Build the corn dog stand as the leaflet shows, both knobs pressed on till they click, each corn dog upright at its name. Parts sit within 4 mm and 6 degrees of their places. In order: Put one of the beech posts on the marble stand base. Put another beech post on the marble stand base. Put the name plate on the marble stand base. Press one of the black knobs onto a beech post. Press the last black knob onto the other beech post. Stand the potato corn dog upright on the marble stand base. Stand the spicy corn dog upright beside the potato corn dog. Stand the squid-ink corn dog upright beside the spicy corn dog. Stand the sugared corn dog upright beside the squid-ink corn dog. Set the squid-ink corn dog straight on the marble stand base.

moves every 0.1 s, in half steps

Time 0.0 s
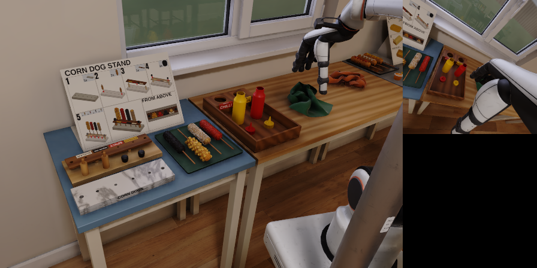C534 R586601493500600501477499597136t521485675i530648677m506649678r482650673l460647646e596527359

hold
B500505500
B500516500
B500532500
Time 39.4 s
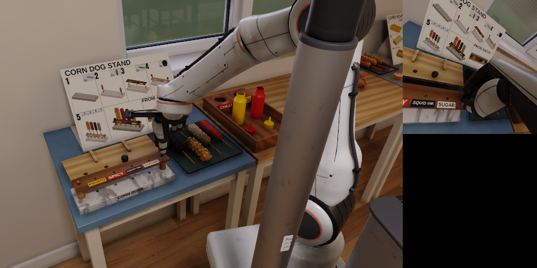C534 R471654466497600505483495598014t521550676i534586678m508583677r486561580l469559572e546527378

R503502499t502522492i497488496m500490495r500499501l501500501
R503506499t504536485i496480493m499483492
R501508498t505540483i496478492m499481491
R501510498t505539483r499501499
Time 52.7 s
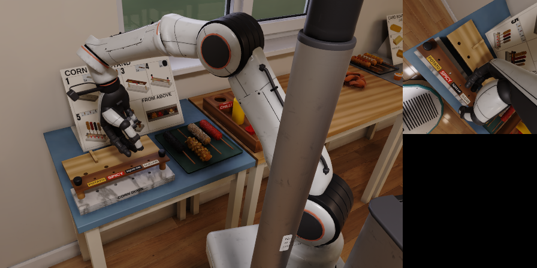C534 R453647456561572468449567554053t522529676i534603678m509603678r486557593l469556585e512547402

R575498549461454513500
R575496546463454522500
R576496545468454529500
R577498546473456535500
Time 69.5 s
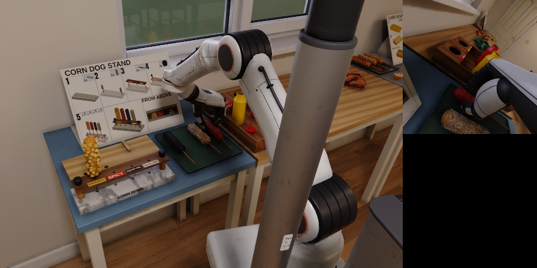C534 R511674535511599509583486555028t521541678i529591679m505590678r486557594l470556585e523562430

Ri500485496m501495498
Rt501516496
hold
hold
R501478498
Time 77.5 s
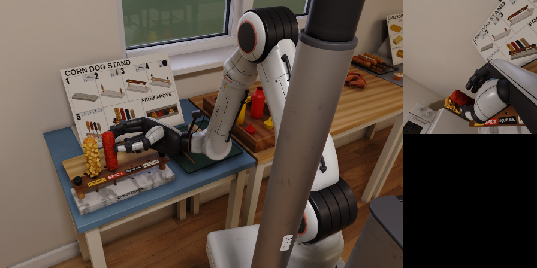C534 R440638448416503447447502585045t519534676i530600678m506601678r486557594l470556585e531546418

R520494510
R536492522498498499500
R547492538490490494500
R549498549482480487500
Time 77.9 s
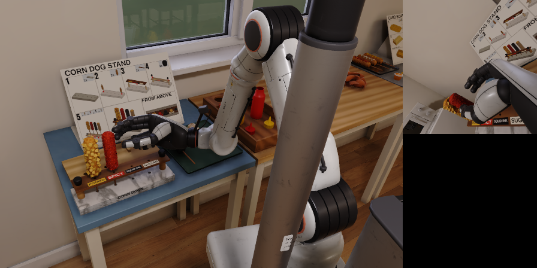C534 R446637452417503444444506583046t521533676i534600678m509600678r486557594l470556585e536546419

R539506550473468479500
R521514546465462473500
R512516545462460470500
R513516543465462466500
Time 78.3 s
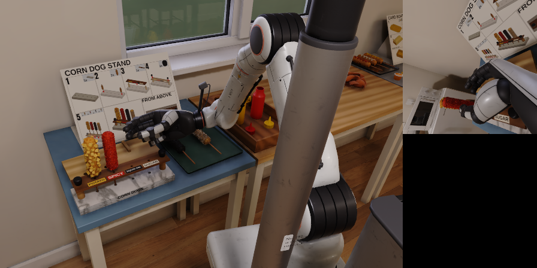C534 R453640462435499424429536560046t521533676i534600678m509600678r486557594l470556585e539552428

R515514544469464459500
R515510544472468454500
R516504543478474449500
R515500540483478444500
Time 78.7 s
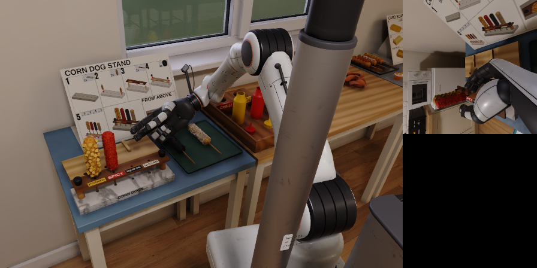C534 R457643472454499411437570532046t521533676i534600678m509600678r486557594l470556585e536563436

R515494540488482440500
R515494540493486439500
R515490540499492441500
R515490537505496442500
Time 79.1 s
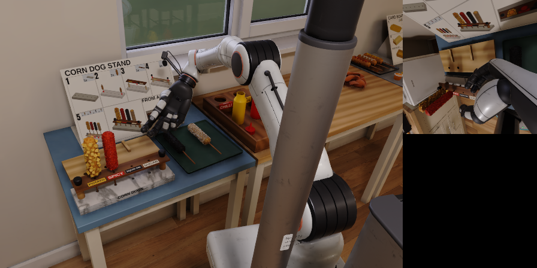C534 R461643482465512407474594522046t521533676i534600678m509600678r486557594l470556585e531571440

R514488535511500441500
R515488533518506441500
R516488531525510445500
R515492528527510449500
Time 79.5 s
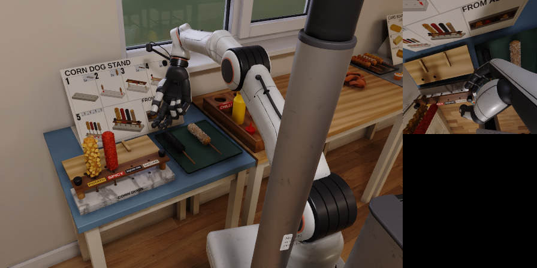C534 R465642491470538413518592534046t521533676i534600678m509600678r486557594l470556585e526574439

R514498527532514452500
R515504526537516455500
R516510524541518460500
R515520521545520465500
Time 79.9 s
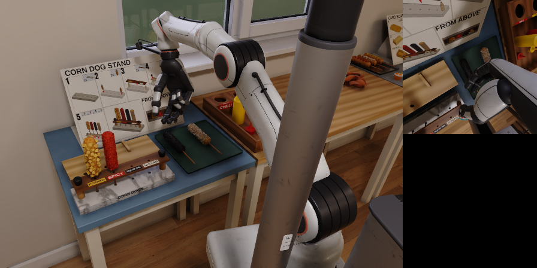C534 R469645499478569431553568551046t521533676i534600678m509600678r486557594l470556585e521568433

R515528521550522470500
R516532519552524473500
R517536518555524475500
R514540516554522477500
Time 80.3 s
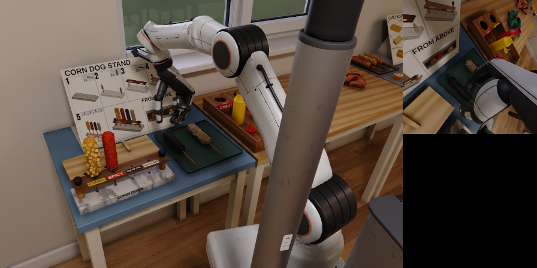C534 R473653507485593466574533558046t521533676i534600678m509600678r486557594l470556585e519556422

R511538512548518480500
R508536510537514485500
R505532503524510491500
R502530497512504496500
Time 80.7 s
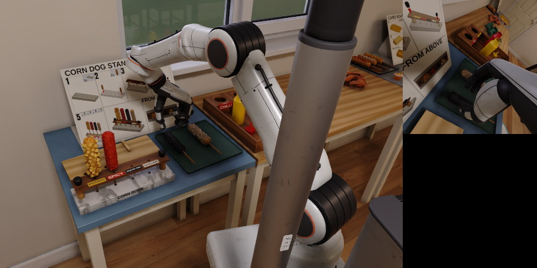C534 R475662511493600495583509555046t521533676i534600678m509600678r486557594l470556585e516555418

R500518496504500498500
hold
hold
hold
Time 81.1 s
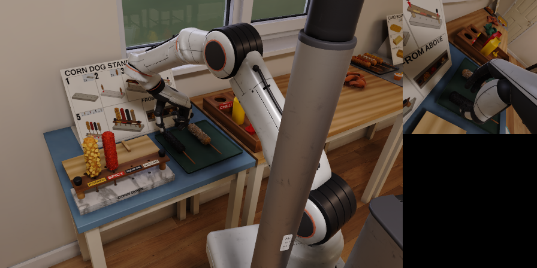C534 R474664511494600497583507555046t521533676i534600678m509600678r486557594l470556585e515555418

R503514499
R503530499
R503536499
R501532498
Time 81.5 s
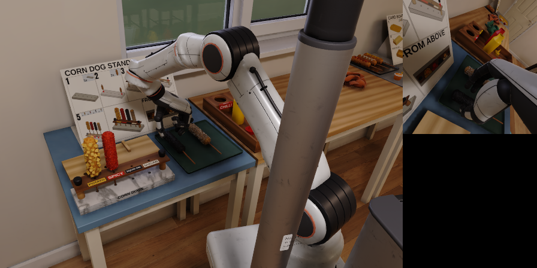C534 R474671511494600497583507555046t521533676i534600678m509600678r486557594l470556585e514557419

R502528497
R500526496
R501512498
hold
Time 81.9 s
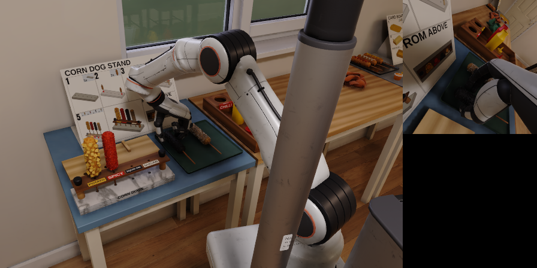C534 R474675511494600497583507555046t521533676i534600678m509600678r486557594l470556585e513560421

hold
R501498498
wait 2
Rt501510500i496492500m497491500
hold
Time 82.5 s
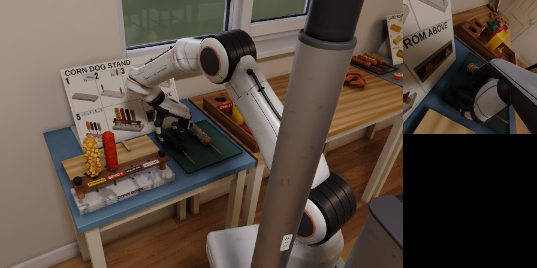C534 R474675511494600497583507555042t522535676i533599678m508598678r486557594l470556585e513560421

Ri497491500m498492500
Rt500504500m499495500
Rt500506500i500493499m500493499
Rt501509499i500492498m500492498
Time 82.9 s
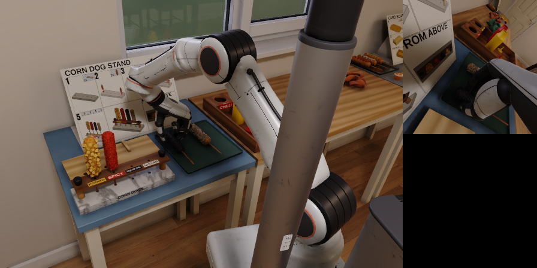C534 R474675511494600497583507555030t522540677i530591679m505591679r486557594l470556585e513559421

Rt501512498i500491497m500492497
Rt501515497i500491497m501492497
Rt501518495m501493497
Rt501519495m501495497
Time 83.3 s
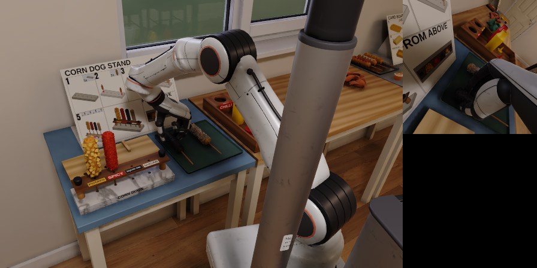C534 R474675511494600497583507555029t522539678i530589678m506589678r486557594l470556585e513559421

hold
hold
R503478499
R502456497
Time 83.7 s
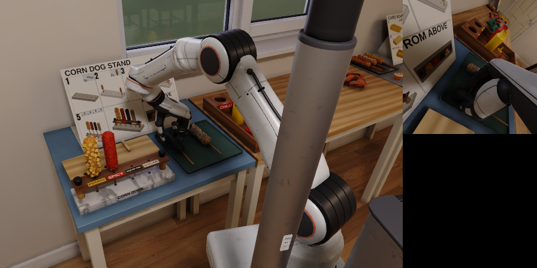C534 R474674511494600496583507555029t523540678i530590678m506590677r486557594l470556585e513559420

R498426487503490507500
R495412474504478512500
R493406462506468518500
R491412457507460523500
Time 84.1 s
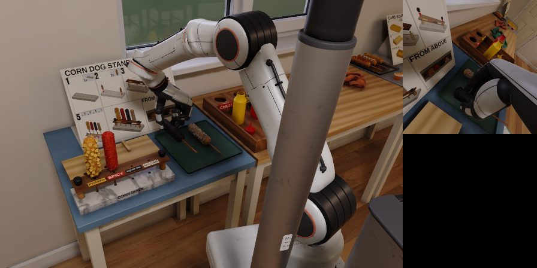C534 R472657506486599498573512567029t523540678i530590678m506590677r486557594l470556585e522545410

R489414453507456526500
R488410450507454526500
R488408448506454528500
R488414448505454529500
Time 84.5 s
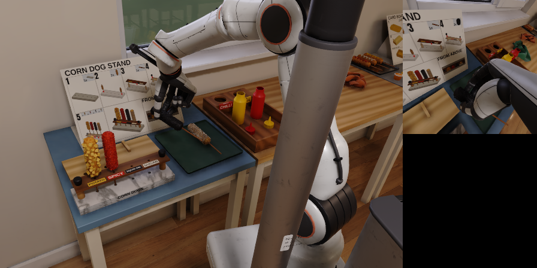C534 R468637495468595496543518589029t522540678i530590678m506590677r486557594l470556585e539531391

R487424452504458531500
R489440460504466528500
R491456469503472525500
R490464470503474525500
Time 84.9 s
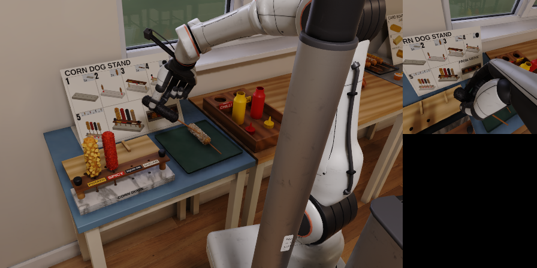C534 R464624486451587489513520597029t522540678i530590678m506590677r486557594l470556585e550527379

R492468471500478526500
R494474472500480526500
R493480474499482525500
R493480474500482526500
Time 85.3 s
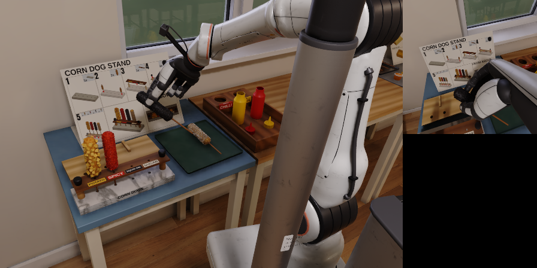C534 R462618479439577482495519598029t522540678i530590678m506590677r486557594l470556585e554526375

R491482476500484526500
R491486473498484529500
R490490470499484532500
R492492471498484534500
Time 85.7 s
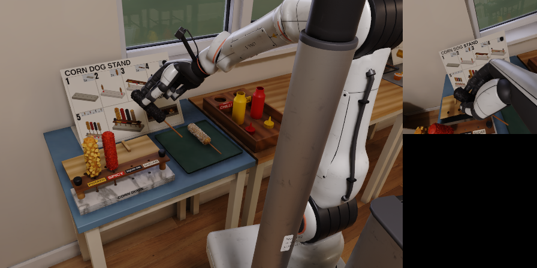C534 R459615473428564474480516597029t522540678i530590678m506590677r486557594l470556585e555526374

R490496468496482540500
R485504463495480546500
R485510460493480552500
R483512456491480556500
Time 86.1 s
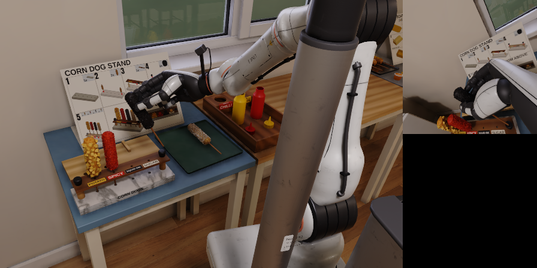C534 R455615464416538461462510592029t522540678i530590678m506590677r486557594l470556585e552527383

R486512458492480554500
R486512463491482549500
R490516475491486537500
R493522484495492523500
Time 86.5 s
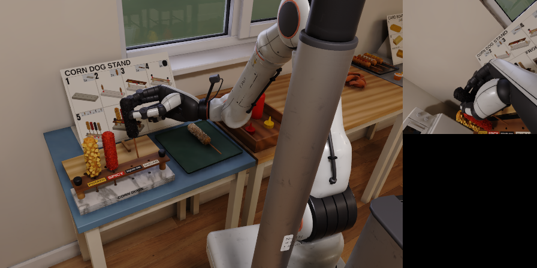C534 R452616455414508449449499586029t522540678i530590678m506590677r486557594l470556585e545533402

R500520493497496512500
hold
R501502498
R501498498
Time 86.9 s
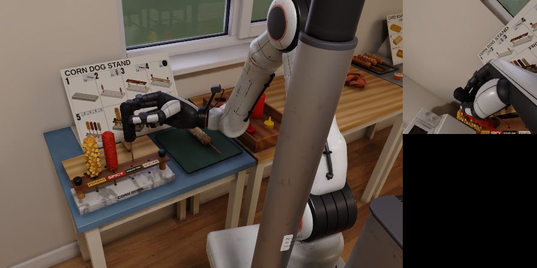C534 R451619454415503448448497585029t522540678i530590678m506590677r486557594l470556585e543536407

hold
R503500499
R500504500496500502500
R498506499493500503500
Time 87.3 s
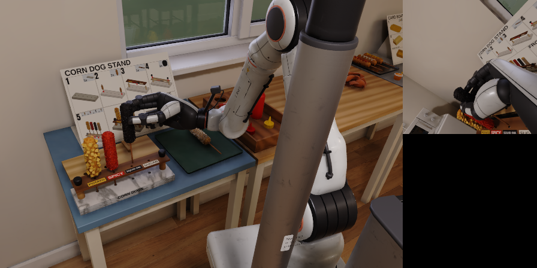C534 R451620454415501448448498585029t522540678i530590678m506590677r486557594l470556585e543537408

R498504499494500501500
R500504500497500501500
R503510499
R503512499
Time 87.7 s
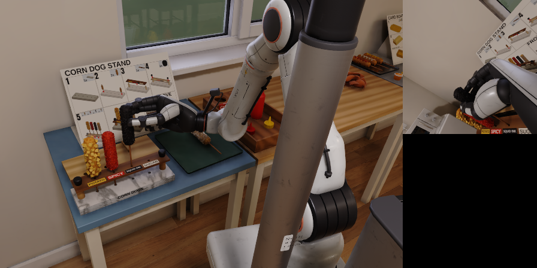C534 R451622454415500448448500585029t522540678i530590678m506590677r486557594l470556585e542538410

R503510499
R501508498
hold
hold
